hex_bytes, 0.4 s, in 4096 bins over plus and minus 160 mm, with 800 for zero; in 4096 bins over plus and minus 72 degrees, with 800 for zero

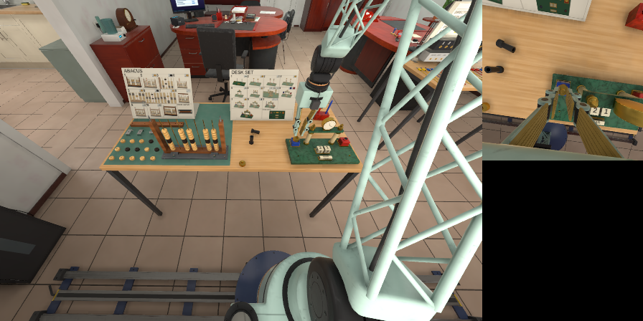R 305 567 645, 0 100 0, 100 0 1, 20. Base. Camera 1447, 0 79 62, 100 0 0

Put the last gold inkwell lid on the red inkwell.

7236056FD7FF7FB801D55800800800
